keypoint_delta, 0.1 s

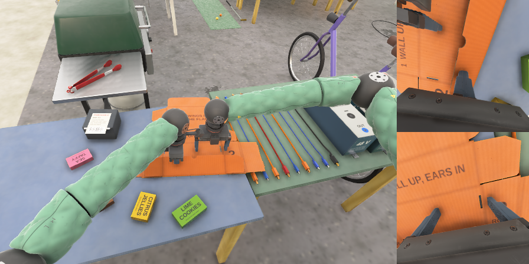R 89 745 575, 0 100 1, 100 0 7, 110. L -48 717 489, 0 100 0, 9 0 -100, 0. Base. Camera 759, 4 75 66, 100 -5 0

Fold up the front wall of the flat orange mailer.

R500513501501500496501500499 L500494491500501499500501499 B500500500
